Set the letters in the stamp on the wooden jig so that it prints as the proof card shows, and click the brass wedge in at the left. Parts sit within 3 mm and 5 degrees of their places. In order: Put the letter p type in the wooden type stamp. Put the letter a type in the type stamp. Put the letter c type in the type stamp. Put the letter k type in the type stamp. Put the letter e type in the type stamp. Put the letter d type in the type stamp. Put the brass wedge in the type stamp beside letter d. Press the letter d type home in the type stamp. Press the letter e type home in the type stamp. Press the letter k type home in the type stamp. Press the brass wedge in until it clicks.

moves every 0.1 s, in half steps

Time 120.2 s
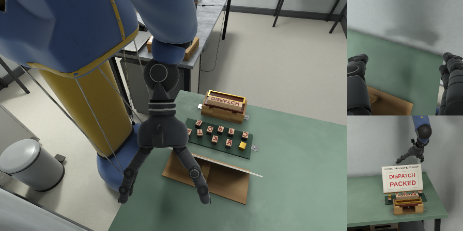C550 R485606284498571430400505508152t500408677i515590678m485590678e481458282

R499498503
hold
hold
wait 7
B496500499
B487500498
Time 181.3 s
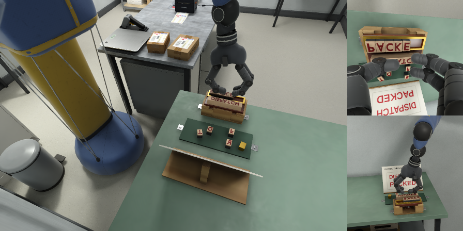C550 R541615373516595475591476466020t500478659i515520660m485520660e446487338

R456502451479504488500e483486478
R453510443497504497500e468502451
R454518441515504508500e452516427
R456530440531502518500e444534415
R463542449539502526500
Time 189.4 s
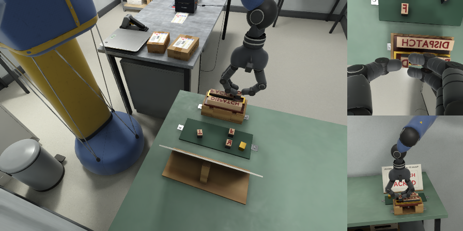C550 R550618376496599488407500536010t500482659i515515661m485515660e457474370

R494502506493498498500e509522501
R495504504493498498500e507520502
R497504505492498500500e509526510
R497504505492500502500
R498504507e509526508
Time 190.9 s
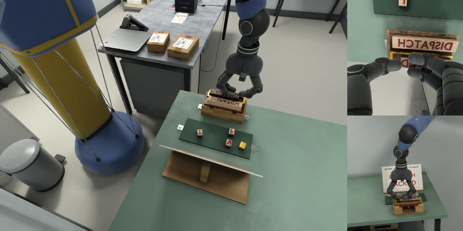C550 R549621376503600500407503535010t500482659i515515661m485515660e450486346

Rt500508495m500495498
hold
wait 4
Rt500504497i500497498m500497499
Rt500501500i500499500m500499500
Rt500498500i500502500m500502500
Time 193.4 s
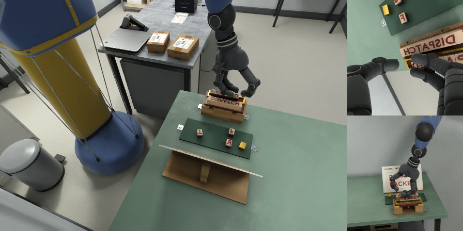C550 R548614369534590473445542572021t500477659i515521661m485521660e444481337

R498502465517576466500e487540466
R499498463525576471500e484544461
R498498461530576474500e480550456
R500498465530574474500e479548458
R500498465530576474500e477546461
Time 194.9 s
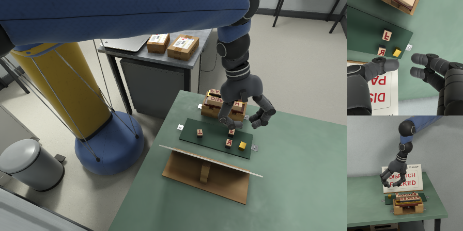C550 R548618337526594478596472492021t500477659i515521661m485521660e429515312

R505540469543564524500e548536552
R504536478534548527500e554516567
R502534485527536527500e570502583
R503520489522528525500e573498595
R501518489517522522500e567510603
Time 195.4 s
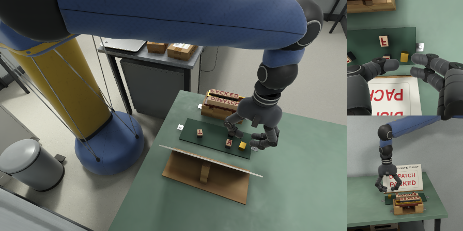C550 R548628332499600500589501454021t500477659i515521661m485521660e443518329

R500510494509514514500e556514585
R499502498502506508500e533512561
hold
hold
hold
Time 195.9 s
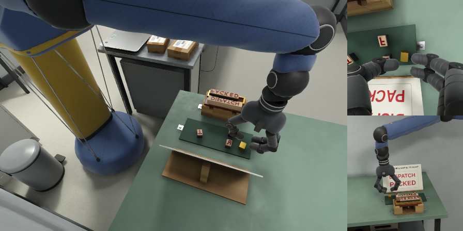C550 R548629331492600504585509449021t500477659i515521661m485521660e449519339

hold
R499498504500500500500
R497498505
R497498505
hold
hold
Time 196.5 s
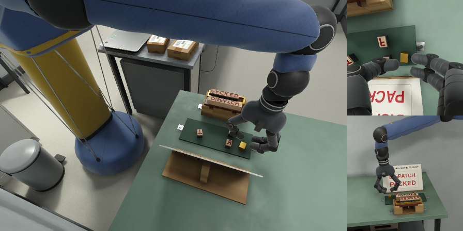C550 R549629331492600504585509449021t500477659i515521661m485521660e449519339

R495500506
R495504506e504504513
R495508504e507504515
R495510504e505506515
R495514504e505508515
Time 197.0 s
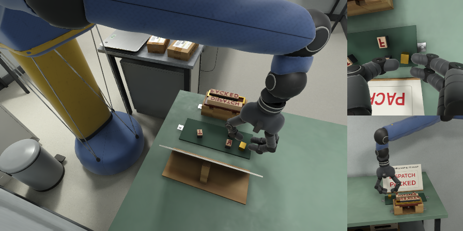C550 R548631332492600504585509449021t500477659i515521661m485521660e449518339

R495518504e505512517
R495514504e509510516
R497514505e508512519
R497510503
R499504503
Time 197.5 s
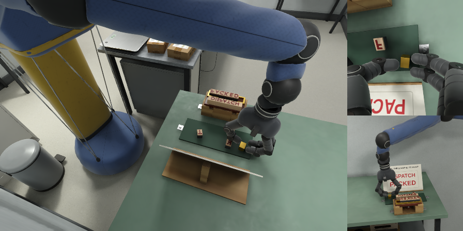C550 R548636332492600504585509449021t500477659i515521661m485521660e449518339

R499500503
hold
hold
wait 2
R497496503
hold
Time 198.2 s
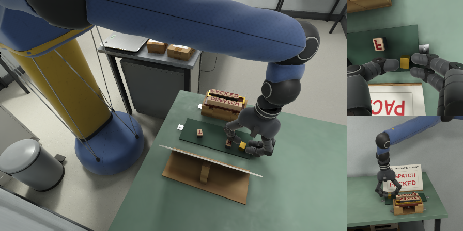C550 R548636332492600504585509449021t500477659i515521661m485521660e449519339

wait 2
Rt500505500i500494500m500495500
R497498503
Rt500505500m500495500
Rt500504499i500494499m500494499
Rt500499499i500499499
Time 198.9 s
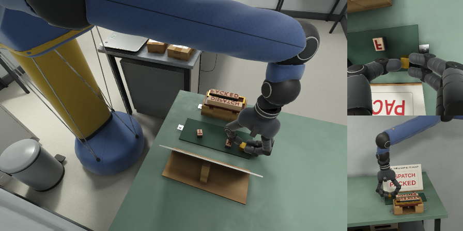C550 R548636332492600504585509449011t500482660i515516661m485516660e449519339

Rt500500499m500499500
Rt500503497i500497498m500498498
Rt500506497i500496498m500497498
Rt500507496i500494497m500496497
hold
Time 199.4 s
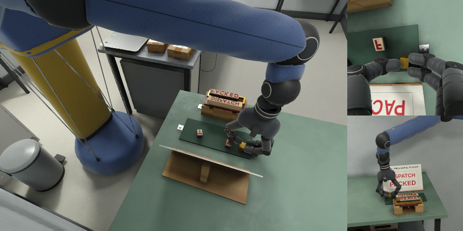C550 R548637332492600504585509449011t500481659i515515660m485515660e449519339

R497492503t500508496m500495497
R497480503499500498500
R495464506494496494500
R494448508487488485500
R495438512482482476500e447456424
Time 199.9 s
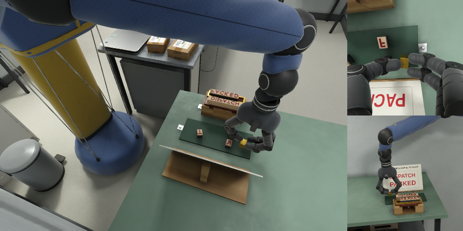C550 R547631332497600499588502452011t500481659i515515660m485515660e444512331

R497434518474472470500e440470420
R497436524467464466500e442482428
R496444528463458469500e452480446
R502446533459444477500e471452473
R502464541457430490500e491446499
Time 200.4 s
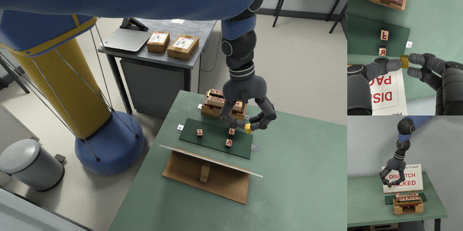C550 R548614337529592475594468491011t500481659i515515660m485515660e431501314

R505480542462424505500e509458516
R506490540466424519500e519466528
R505498538470424524500e526464536
R505498538470426526500
R504496539470426526500
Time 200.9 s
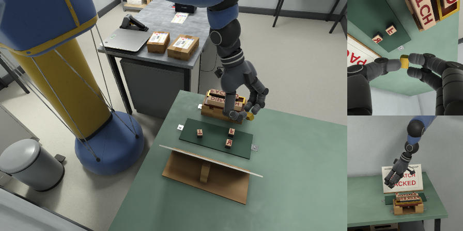C550 R550612347537588470577489562011t500481659i515515660m485515660e435489322

R504496541470424526500e529466546
R506496540468424527500e528462550
R506496540468426527500
R506496540470426526500e520494531
R506496540470426526500e520500530
